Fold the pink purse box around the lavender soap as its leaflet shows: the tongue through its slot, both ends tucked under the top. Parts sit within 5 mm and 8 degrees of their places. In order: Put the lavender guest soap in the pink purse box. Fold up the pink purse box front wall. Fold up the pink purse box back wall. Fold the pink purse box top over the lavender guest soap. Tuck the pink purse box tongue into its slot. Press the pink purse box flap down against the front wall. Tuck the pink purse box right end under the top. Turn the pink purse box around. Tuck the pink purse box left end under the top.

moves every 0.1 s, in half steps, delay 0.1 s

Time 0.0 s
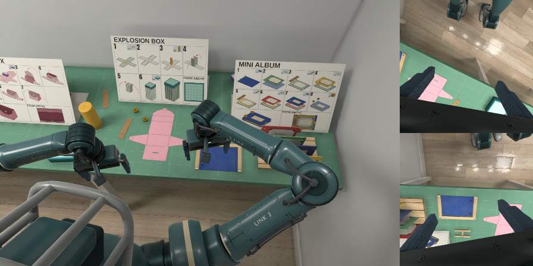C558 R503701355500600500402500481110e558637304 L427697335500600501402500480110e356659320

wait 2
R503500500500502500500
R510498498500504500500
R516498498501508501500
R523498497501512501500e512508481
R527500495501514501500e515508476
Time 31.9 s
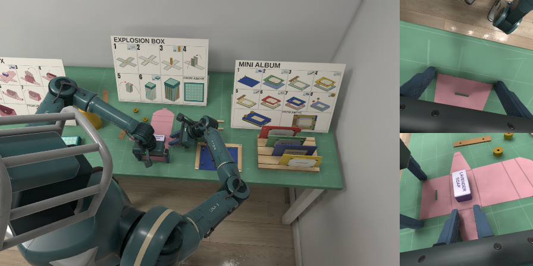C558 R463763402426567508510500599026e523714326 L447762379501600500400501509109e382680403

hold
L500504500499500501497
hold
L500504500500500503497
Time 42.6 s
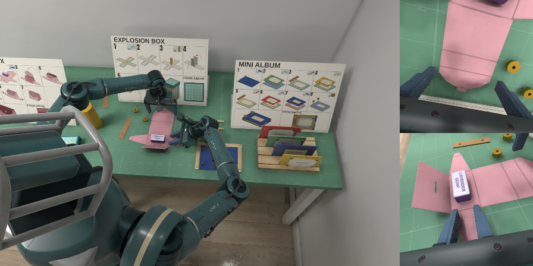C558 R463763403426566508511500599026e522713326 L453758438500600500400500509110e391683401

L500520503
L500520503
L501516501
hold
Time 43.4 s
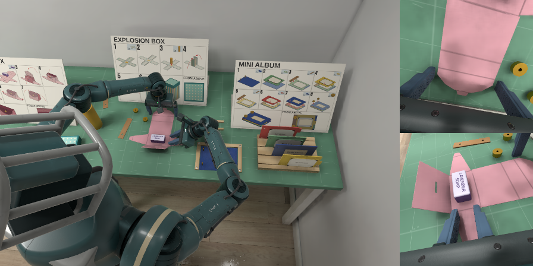C558 R463763403426566508511500599026e522713326 L453762439501600500400501509109e393685401

hold
L499504499500500503497
hold
L496504499500502503497
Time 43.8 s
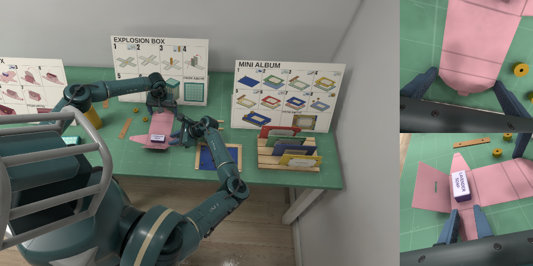C558 R463763403426566508511500599026e522713326 L454762438501600500400501509103e393685401

hold
L496504499500500503497
hold
L496504499500500503497
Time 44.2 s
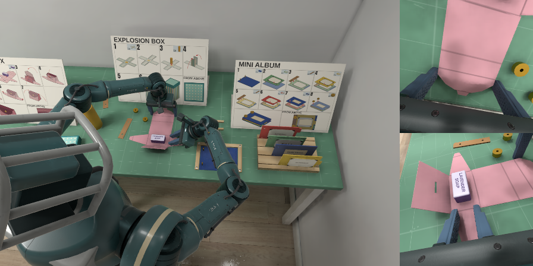C558 R463763403426566508511500599026e522713326 L454762438501600500400501509099e393685401

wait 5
L494500500
L494494500
L497484500
L500476500508500500500
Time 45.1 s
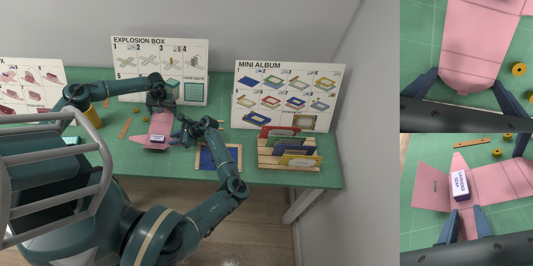C558 R463763403426566508511500599026e522713326 L453761438500600500400500509099e392685401

L501474499523500500500
L501474499532500498500
L501476496534502497500
L500476494534500497500
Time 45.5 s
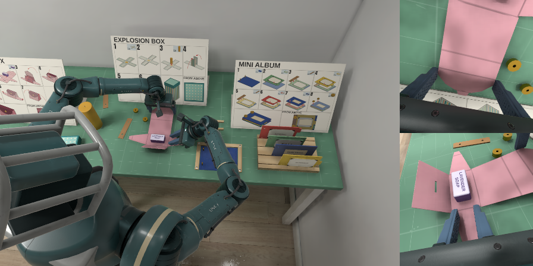C558 R463763403426566508511500599026e522713326 L453756438501598518400500509099e387679403

L498476493535500498500
L501472490534502497500
L500468486531502497500
L498462476521500498500e496464499
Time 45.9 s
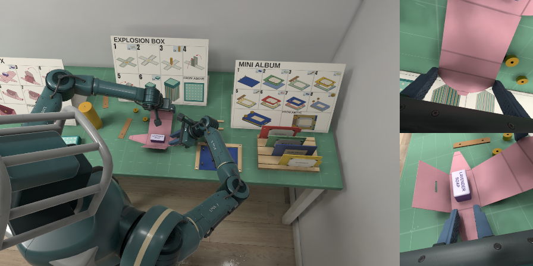C558 R463763403425566508511500599026e522713326 L453750436504591542400500510099e383672403

L498454462e494460497
L498452451494500500500
L495458442484500502500
L494466434482500502500
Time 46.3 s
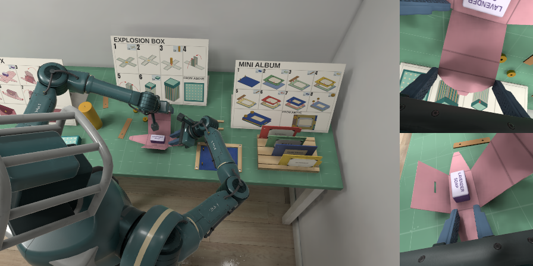C558 R463763403425566508511500599026e522714326 L452741427505589546400500510099e381664403

L494476431484500502500
L494486428490500502500
L494496428
L496508429497500500500
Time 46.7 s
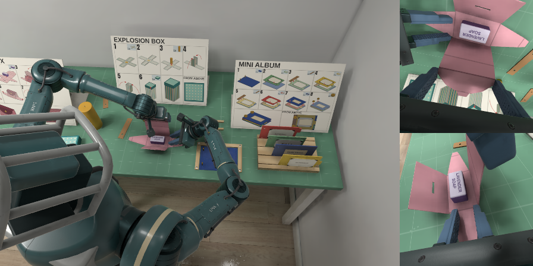C558 R463763403426566508511500599026e522713326 L451736412503593538400500510099e380660403

L497518434
L496524443
L496524458
L500520475
